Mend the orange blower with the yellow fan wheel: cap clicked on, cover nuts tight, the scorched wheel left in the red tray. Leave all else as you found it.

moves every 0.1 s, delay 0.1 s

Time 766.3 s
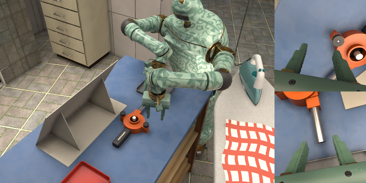C541 R517711489470583453415500553048e490663573 L522705443500600500401500517050e591666463

hold
R499508496
R496517492500500501500
R494523489
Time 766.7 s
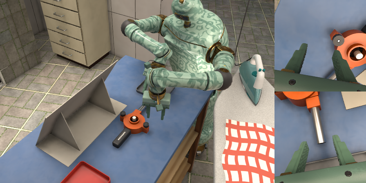C541 R515716486470583453415499553048e490665571 L522705443500600500401500517050e591666463

R493522488500499500500
R494518490
R496513493
R498507497
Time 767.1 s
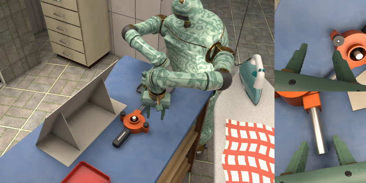C541 R513723482471583453415500552048e491671569 L522705443500600500401500517050e591666463

hold
hold
R500499500500500501460
R500499500500500501460
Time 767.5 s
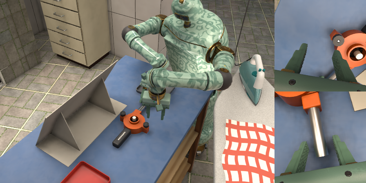C541 R513724482470583453415499552026e491671569 L522705443500600500401500517050e591666463

R501499501500500500460
hold
hold
hold
R511499502
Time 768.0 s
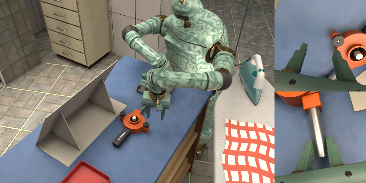C541 R513724482470583453415499552024e491671569 L522705443500600500401500517050e591666463

R522499504
R527499504e509501493 L501499500
R523499503
R514499502
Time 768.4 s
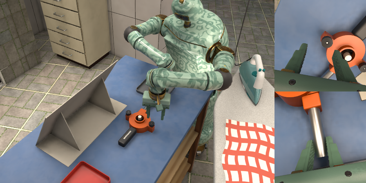C541 R522724484469583453415499553024e495671566 L522705443500600500401500517050e591666463

hold
hold
hold
hold
Le500491502
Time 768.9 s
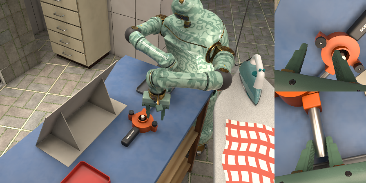C541 R523724484470583453415499553024e495671566 L522705443500600500401500517050e591666463

L500499501e500484504
Le502483505
L501500501e501485504
Le500483506
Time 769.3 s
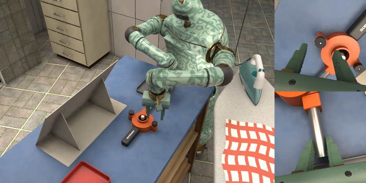C541 R523724484470583453415499553024e495671566 L522705443500600500401500517050e591660465

Le499488505
Le498489504
Le498489504
Le498489504
Le498489504
Le498489504
Le498489504
R501499501500500500500 L501501500500500500486
L500511498500501500500
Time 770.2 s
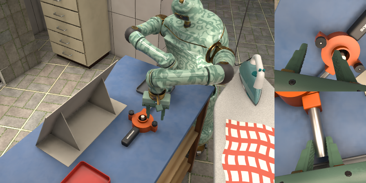C541 R523724484470583453415499553024e495671566 L522705443500600500401500517049e591659465

L500521497
R500499500 L500524498
L501519499
L501511501
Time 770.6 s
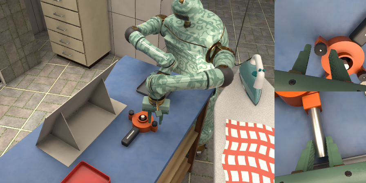C541 R523724484470583453415499553024e495671566 L522715442500600500402500518036e592664463

hold
hold
L500499500500500500464
hold
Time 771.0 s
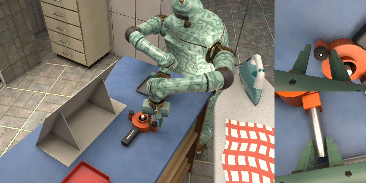C541 R523724484470583453415499553024e495671566 L522716442500600500402500518034e592664463

hold
hold
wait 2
L501499501500477500500
L501499501500454500500
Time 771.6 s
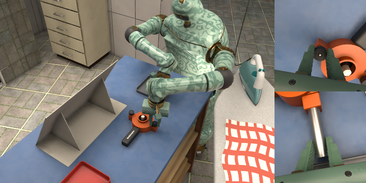C541 R523724484470583453415499553024e495671566 L522716442500600500401500514023e592665463

L501499500500445500500
L501499500500444500500
L500499500500443500500
L500499501500444499500
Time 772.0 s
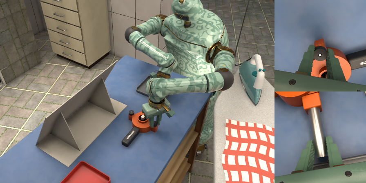C541 R523724484470583453415499553024e495671566 L522716441499600500421499438023e592666462

L500499501500444500500
L501499501500444500500
L501499500501444500500
L500499500501444500500
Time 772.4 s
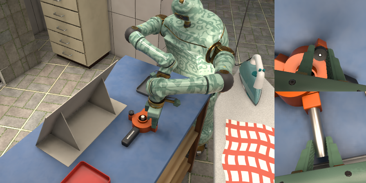C541 R523724484470583453415499553024e495671566 L522716442499600499492499400023e592668462

L500499500500443500500
L500499500500443500500
L501498500501443500500
L501498500501443500500
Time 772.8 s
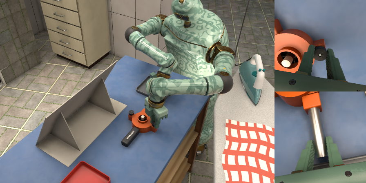C541 R523724484470583453415499553024e495671566 L522716442500600499568499426023e592670461

L501498500501443500500
L501498500500444500500
L501498500500444500500
L501498500500444500500
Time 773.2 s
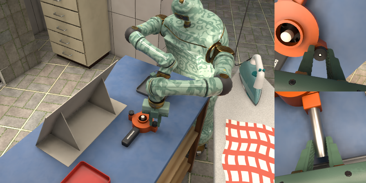C541 R523724483470583453415499552024e495671566 L522716442500600499599500511023e592673461

L500498500500443500500e499510500
L500498499500443501500
L500498500500444501500
L501498500500444500500
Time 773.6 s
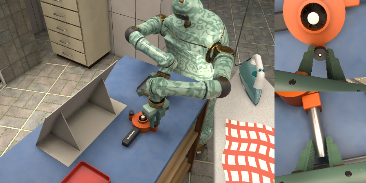C541 R523724483470583453415499552024e495671566 L522716442500600499567501574023e591676461

L501498500500444500500
L501498500500447501510
L500498500500466500500
hold
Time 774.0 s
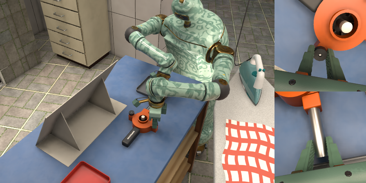C541 R523724484470583453415499552024e495671566 L522716441500600499496501600033e590679461

L500499501500498500500
L501499501500504501500
L501499501500523500500
L500499501500542500500
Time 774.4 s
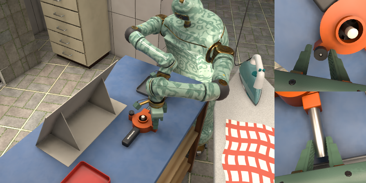C541 R523724484470583453415499552024e495671566 L522716441500600499505501600033e590678461

L500499501500552500500
L501499500500554500500
L501499501500554500500
L500499501500554501500
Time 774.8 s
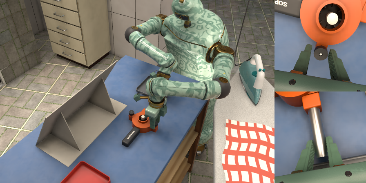C541 R523724484470583453415499552024e495671566 L522716441500600499567500575033e591675461

L500499501500554501500
L500499500499554500500
L500499500499554500500
L500499501500554500500
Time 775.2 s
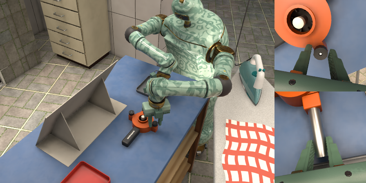C541 R523724484470583453415499552024e495671566 L522716441500600499600500505033e592672461

L501499501500554500500
L500499501500555500500
L500499501500554501500
L500499501500554501500
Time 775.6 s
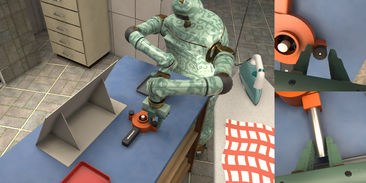C541 R523724484470583453415499552024e495671566 L522716442500600499573500432033e592670462

L501499500500554500500
L501499501500554500500
L501499501500554500500
L501499500500554500500
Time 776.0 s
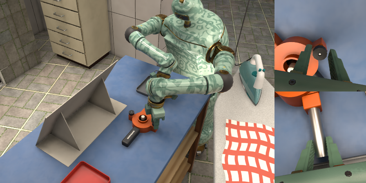C541 R523724484470583453415499552024e495671566 L522716442500600500503500400033e592667462

L500499501500554500500
L500499501500554501500
L500499500500555501500
L501499500500554500500
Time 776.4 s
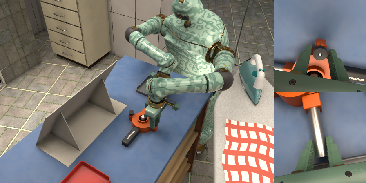C541 R523724484470583453415499552024e495671566 L522715442500600500430499428033e592665463

L500500501500554500500
L500499501500551500500
L501499500500532500500
L501499500500512500500
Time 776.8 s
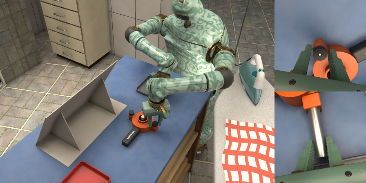C541 R523724484470583453415499552024e495671566 L522715441500600500400500497033e592664463

hold
L500499501500499500467
hold
hold
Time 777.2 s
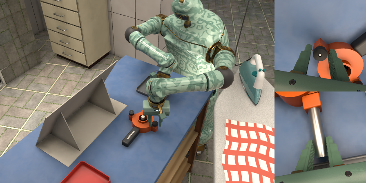C541 R523724484470583453415499552024e495671566 L522715441500600500400500499024e592664463

hold
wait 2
L500499501500477500500
L500499501500454500500
L500499501500444500500
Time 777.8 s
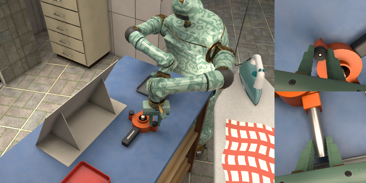C541 R523724484470583453415499553024e495671566 L522715441500600500403500476023e592664463

L501499501500444500500
L501499501500444500500
L500499500500444500500
L500499500500444500500
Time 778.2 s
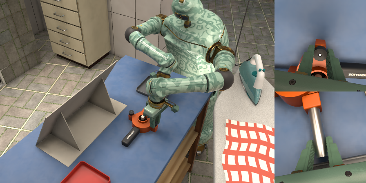C541 R523724484470583453415499553024e495671566 L522715442500600499451499413023e592666462

L500499500500443500500
L500499500500443500500
L501499500500443500500
L501499500500444500500
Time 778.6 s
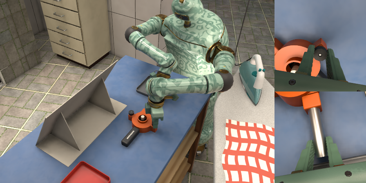C541 R523724484470583453415499553024e495671566 L522716442500600499541499409023e592668462

L501499500500444500500e500509498
L501499500500444500500
L501498500500444500500
L501498499500443500500
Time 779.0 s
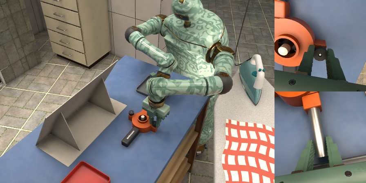C541 R523724484470583453415499553024e495671566 L522716442500600500591500459023e592671461

L501498499500443500500
L500498499499443500500
L501498500499444500500
L501498500500444500500
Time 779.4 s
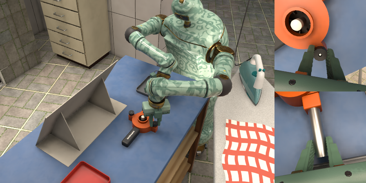C541 R523724483470583453415499553024e495671566 L522715442500600499592501539023e592674461

L501498500500443500500
L500498500500443500500
L500498500500444500500
L501498500500444500500
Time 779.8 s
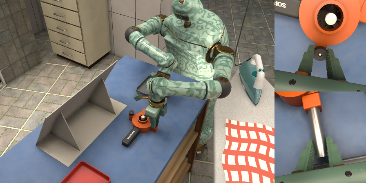C541 R523724483470583453415499552024e495671566 L522716442500600499523501597023e591677461

L501498500501447500510
L501498500501466500500
L500498500500487500500
hold
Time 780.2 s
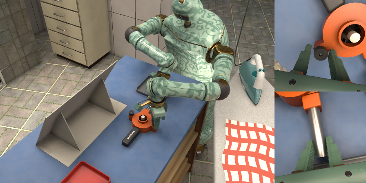C541 R523724484470583453415499552024e495671566 L522715441500600499473501596033e590678461

L500499501500504500500
L501499501500523500500
L501499501500543500500
L501499501500552500500
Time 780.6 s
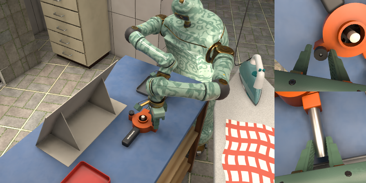C541 R523724484470583453415499552024e495671566 L522715441500600499494501600033e591677461

L500499501500553500500
L500499501500554500500
L500499501500555500500
L501499501500554500500
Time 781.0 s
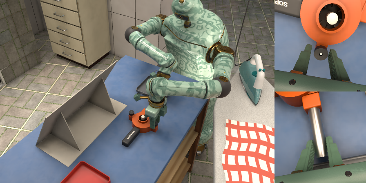C541 R523724484470583453415499552024e495671566 L522715441500600499567500574033e591674461

L501499501500554500500
L500499500500554501500
L500499500500555501500
L500499501499554500500
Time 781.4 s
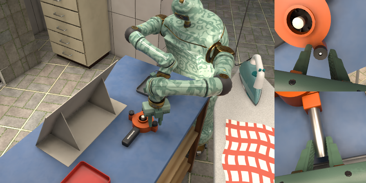C541 R523724484470583453415499552024e495671566 L522715441500600500600500504033e592671461

L500499501499554500500
L500499501500554500500
L501499500500554501500
L501499500500554501500
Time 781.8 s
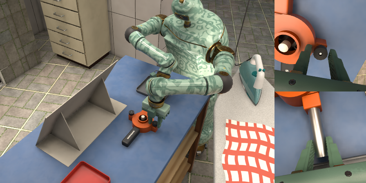C541 R523724484470583453415499552024e495671566 L522715442500600499573500431033e592669462

L501500501500554500500
L500499501500554500500
L500499501500554500500
L500499501500555500500
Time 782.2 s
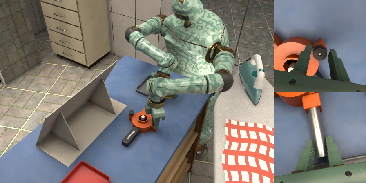C541 R523724484470583453415499552024e495671566 L522715442500600500492500400033e592667462

L500499500500554501500
L501499500500554501500
L501499500500554500500
L501499501500554500500
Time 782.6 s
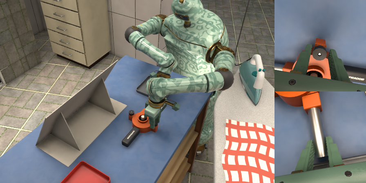C541 R523724484470583453415499553024e495671566 L522715441499600500430499429033e592665463

L500499501500551500500
L501499501500533500500
hold
hold
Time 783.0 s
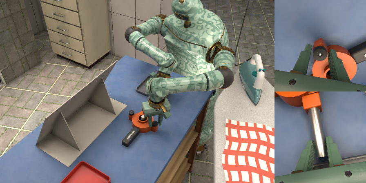C541 R523724484470583453415499553024e495671566 L522715442500600500402500480033e592664463

L500500500500500500467
hold
hold
hold
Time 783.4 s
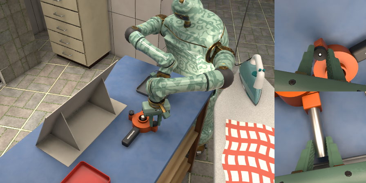C541 R523724484470583453415499553024e495671566 L522715441500600500402500480024e592664463

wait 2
L500499501500478500500
L500499501500456500500
L500499501500448500500
L500499500500448500500
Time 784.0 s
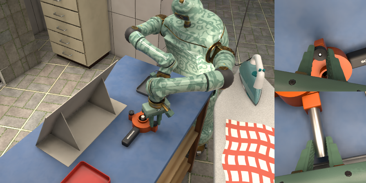C541 R523724484470583453415499553024e495671566 L522715442500600500424500435024e592665463

L500499500500447500500e500507498
L500499500500447500500
L501499500500447500500
L501499500500447500500
